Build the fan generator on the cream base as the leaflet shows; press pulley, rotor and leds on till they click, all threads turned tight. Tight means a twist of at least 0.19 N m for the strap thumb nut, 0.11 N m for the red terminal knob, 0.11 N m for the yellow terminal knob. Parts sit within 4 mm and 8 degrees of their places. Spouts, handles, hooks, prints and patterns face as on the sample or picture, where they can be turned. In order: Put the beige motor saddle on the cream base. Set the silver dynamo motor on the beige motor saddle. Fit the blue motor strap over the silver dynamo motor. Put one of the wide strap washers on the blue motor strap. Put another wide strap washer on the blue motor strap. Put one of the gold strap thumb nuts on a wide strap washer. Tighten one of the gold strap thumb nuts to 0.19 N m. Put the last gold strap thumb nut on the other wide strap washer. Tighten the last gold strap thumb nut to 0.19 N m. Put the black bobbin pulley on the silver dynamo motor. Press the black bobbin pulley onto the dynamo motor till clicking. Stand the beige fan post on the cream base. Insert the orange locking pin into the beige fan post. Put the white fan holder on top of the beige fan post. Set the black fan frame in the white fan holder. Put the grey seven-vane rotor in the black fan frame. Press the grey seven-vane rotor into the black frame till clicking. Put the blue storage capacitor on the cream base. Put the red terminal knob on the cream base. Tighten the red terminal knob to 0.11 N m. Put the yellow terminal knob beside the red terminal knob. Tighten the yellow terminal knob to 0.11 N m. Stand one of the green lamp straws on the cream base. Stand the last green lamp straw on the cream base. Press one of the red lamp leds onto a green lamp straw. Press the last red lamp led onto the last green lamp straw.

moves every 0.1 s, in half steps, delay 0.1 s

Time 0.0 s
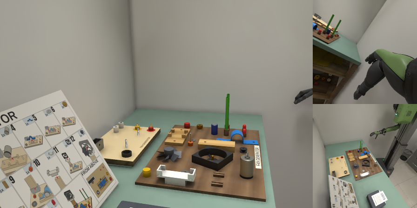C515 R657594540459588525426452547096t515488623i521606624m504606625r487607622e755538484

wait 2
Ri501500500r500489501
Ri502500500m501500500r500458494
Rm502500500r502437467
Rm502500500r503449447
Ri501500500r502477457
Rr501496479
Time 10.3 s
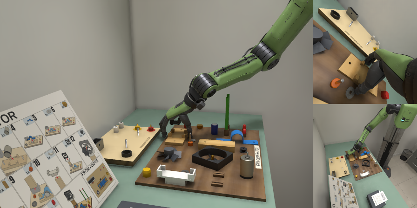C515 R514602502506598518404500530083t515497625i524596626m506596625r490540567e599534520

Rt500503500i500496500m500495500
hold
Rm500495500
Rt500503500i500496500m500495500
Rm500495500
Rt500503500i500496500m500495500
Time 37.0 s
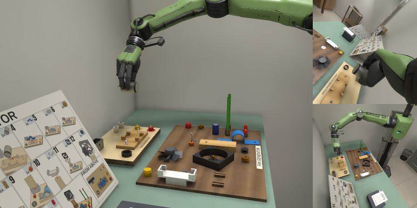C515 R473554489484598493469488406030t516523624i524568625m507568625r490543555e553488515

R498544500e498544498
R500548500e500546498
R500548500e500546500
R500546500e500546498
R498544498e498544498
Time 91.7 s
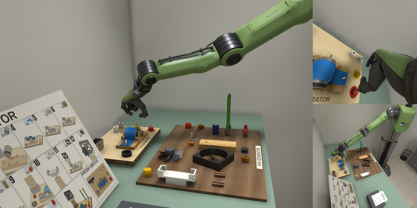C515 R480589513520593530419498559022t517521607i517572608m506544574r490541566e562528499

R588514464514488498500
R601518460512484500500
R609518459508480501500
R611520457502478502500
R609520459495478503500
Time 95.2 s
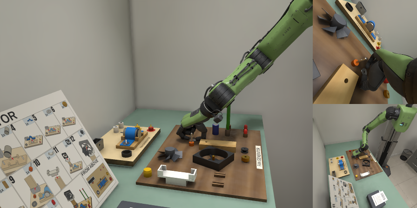C515 R528607496509595529405499532011t516528606i518565606m506544574r490541566e596539527

Ri500496501
Rt501498500i501496501
Rt501500499i500499500
Rt501503499i500497500m500500497r500500497
Ri500498500
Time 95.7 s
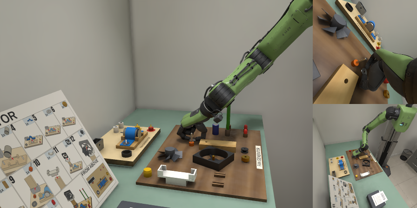C515 R528607496509595529405499532009t517529606i518563606m506544574r490541566e596539527

Rm500500497r500500497
Rm500500497r500500497
hold
Rm500500497r500500497
R501506504
R500496502500504500500m500500497r500501497
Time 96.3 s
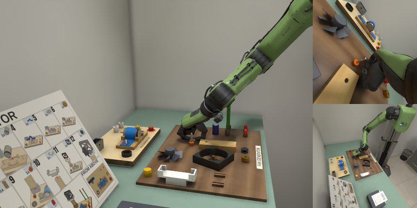C515 R528607496509595529405499532009t517530606i518564607m506544568r490541560e596539527

R500486500502510502500
R500478500502512502500i501496499m500500497
R500478498502510502500m500501499r500501500
Rt500501499i501497499m500500501r500500501
Ri500497499
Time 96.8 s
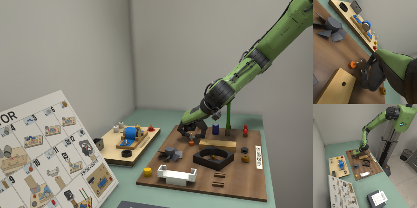C515 R528603496509595530408497539009t518530606i518563608m506544565r490542558e595539526

Rm500500502r500499502
hold
R500498500
R500488500e500492498
R500476500e500478498
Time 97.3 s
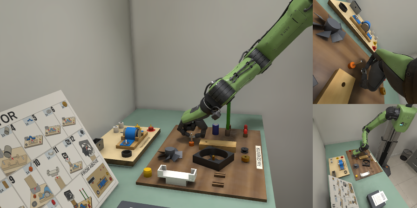C515 R528602496510595530408497539009t518530606i518563608m506544567r490541560e595538526

R500470500e500470498
R502478500e500478500
hold
hold
R500500500
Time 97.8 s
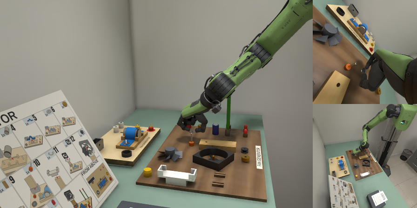C515 R528598496510595530408497539009t518530606i518563608m506544567r490541560e595534526

hold
hold
R473498502504502501500
R443498506506502499500
R418498509506502499500
R407496513506502499500
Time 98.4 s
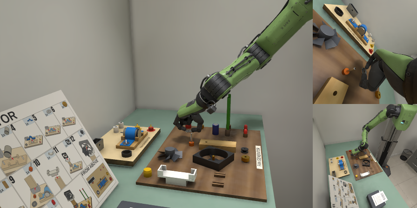C515 R521598497511594532408497539009t518530606i518563608m506544567r490541560e590535521

R403490517506504499500
R400486518504504499500
R400486518500502498500t499502500i501496498
R400486518498502500500i501495498r500501499
R407486517494502501500t499503499m500500499
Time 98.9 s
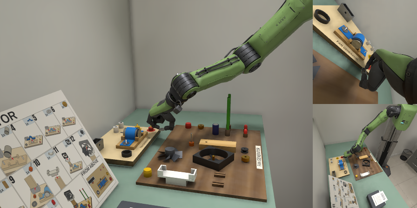C515 R496596501514593534409498542009t517530607i518563608m506544567r490541560e575533506

R419486517494500503500i501495498m500500498r500501498
R435488515494500503500t500504498
R452490511494500503500m500500498
R475494507r500500499
Ri501496498
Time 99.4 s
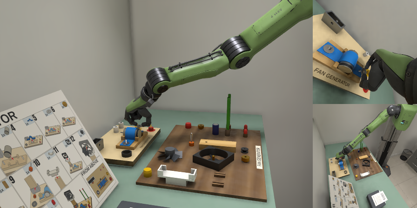C515 R478593504513595528410500543009t517530607i518563608m506544565r490542558e564526495

Rt500503499i500497499m500500501r500500501
Rm500500502
R500500500r500499502
R500506500m500500502
R502510500500498500500
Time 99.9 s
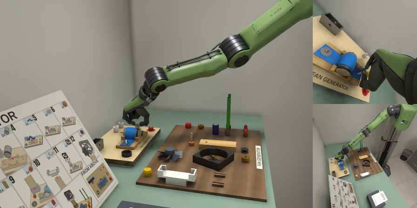C515 R478593504513595528410500543009t517530607i518563608m506544566r490542559e564527495

R504508501
hold
R500500500
hold
hold
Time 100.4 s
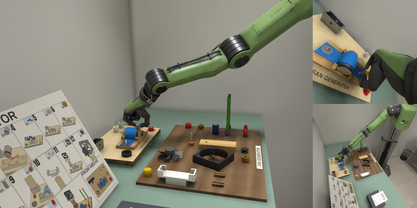C515 R478595505513595528409500542009t517530607i518563608m506544567r490541560e564527495

hold
R500506500e498508498
R500516500e498516498
R500518500e498518498
R500510498
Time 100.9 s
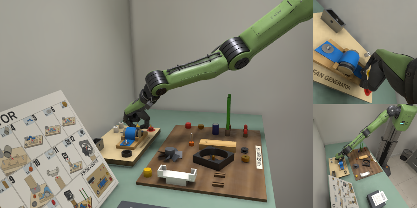C515 R478597505513595528409500542008t517530607i518562608m506544567r490541560e564529495

hold
hold
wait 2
R500502500
R500508500e498510498
R500512500e498514500
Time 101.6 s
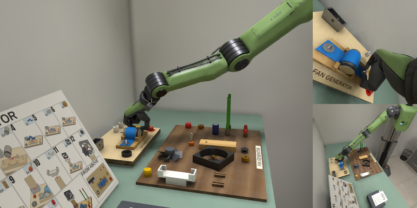C515 R478599505513595528409500542008t516530607i518562608m506544567r490541560e564530495

hold
R500502500
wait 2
Rr500500501
R500500500t500501500i500499500r500500501
Rt500499500i500501500r500500499
Rt500497500i500502500r500500499
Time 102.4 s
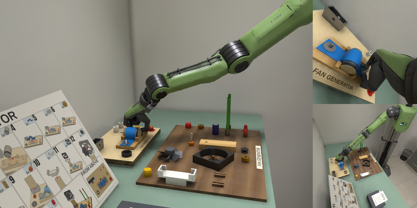C515 R478599504513595528409500542008t516530607i518562608m506544567r490541560e564531495

Rt500496500i500504500
Rt499495500i499505500
Rt499491500i498510500m500500503r500499503
Rt500494500i498510500m500499505r500499505
Rt501498500i499508500m500499505r500499505
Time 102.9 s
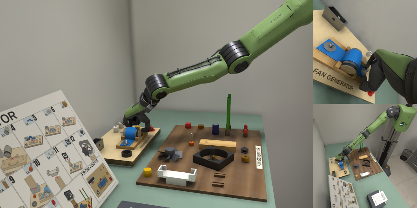C515 R478599504513595528409500542020t515522607i517570607m506544569r490541561e564532496

Ri500501500m500500504r500500504
Ri500498500
hold
hold
hold
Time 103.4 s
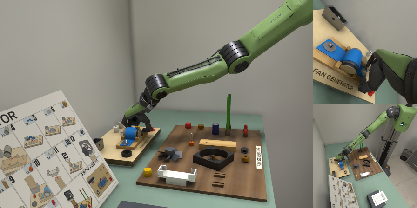C515 R478599505513595528409500542022t517521607i517573607m506544574r490540566e564532496

R500490500e500490500
R500474500e500474500
R500460500e500462500
R502460500e500462500
R502474500e500474500
hold
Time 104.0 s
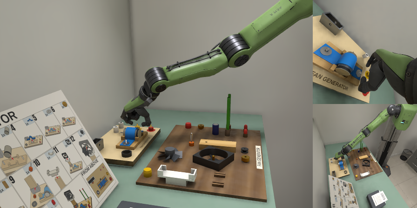C515 R478592505513595528409500542022t517521607i517573607m506544574r490540566e564524496

hold
hold
hold
hold
Ri500501502m500500501
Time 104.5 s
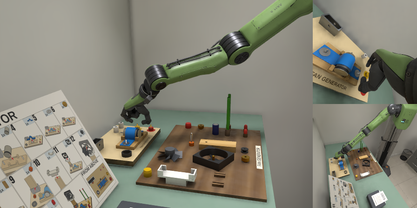C515 R478591505513595528409500542022t517521607i517573607m506544574r490540566e564524496

Rt501496507i500507510m499500510
Rt501485515i501519516m498510531
Rt502474516i503527514m499540547
Rt498472509i506523507m500553540
Rt499482502i506512501m502546520
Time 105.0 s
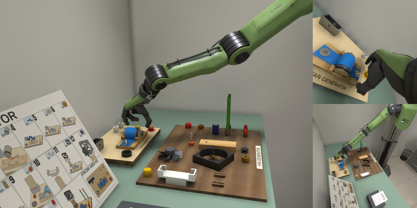C515 R478591505513595528409500542077t518497624i519602625m505576623r490540566e564524496

Rt497491498i505504499m502529502
Rt499497499m501514499
hold
Ri500501500
hold
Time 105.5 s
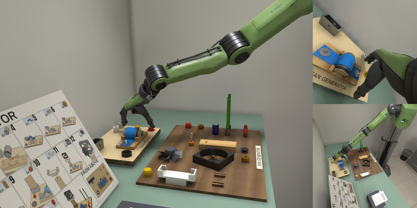C515 R478591505513595528409500542096t515488623i524606624m506606626r490540566e564524496

R500498498t500508501i500494501m500497499
R500484498502500500500t500517501i500488501m500489499
R500468498504502501500i500487501m500488500
R500458498506502501500t500513500i500488500m500487500
R502460500506502501500t500514500i500488500m500487500
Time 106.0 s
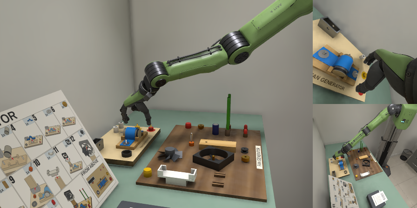C515 R478585504512594531410498543069t515506624i524589626m506591625r490540566e565523498

R502474500t500514500i500489500m500488500
Rt500508500i500489500m500488500
Rt500504500i500495500m500490500
Rt500502500i500495500m500495500
Rt500499500i500499500m500501500
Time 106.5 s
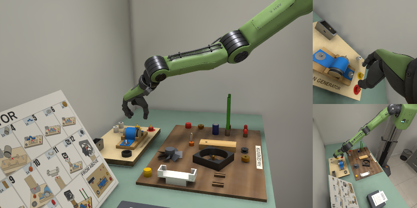C515 R478583504513594532410497543044t515518624i524578626m506576625r490540566e565523499

Rt500504500i500496500m500499500r500500499 B500500495
Rt500501500i500498500m500498500r500500501 B500500482
Rt500503500i500498500r500500499 B500500463
R501500504t499499500r500500501 B500500447
R501500506 B500500437
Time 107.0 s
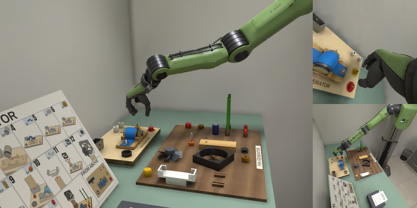C515 R483583521515594531414497551040t515520624i524575626m506575625r490540566e569523508

B500500435
R500500500 B500500439
B500500452
B500500469
R499498496
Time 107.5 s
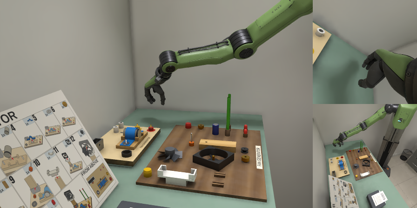C515 R499583556521594527425497567041t515518624i524574626m506575625r490540566e580523526

R499498494
hold
hold
hold
hold
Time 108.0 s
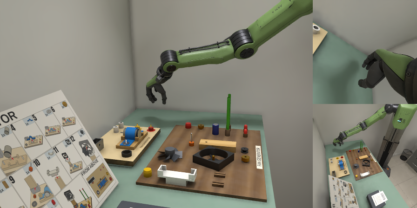C515 R498583556521594527425497567041t515518624i524574626m506575625r490540566e580523526

R516504486498508500500
R532508472496518499500
R548512460496528499500
R554512457496532499500
R561514454496534499500
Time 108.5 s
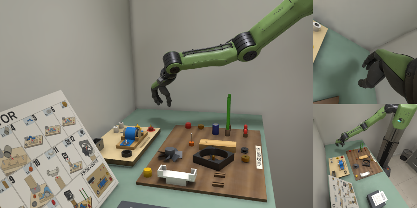C515 R509585547526595520440499580041t515518624i524574626m506575625r490540566e584527526

R561514452498536502500
R564514450497536504500
R565514453499534504500
R567514451499534504500
R566512451499534506500
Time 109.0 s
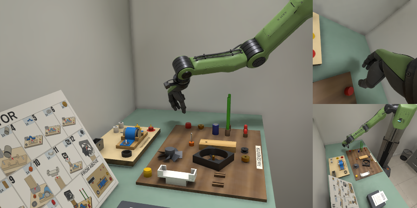C515 R524589536526596511465499594041t515518624i524574626m506575625r490540566e592533526

R563512452501534506500
R558510458501530506500
R551508465501526504500
R540506473501520504500
R522504485
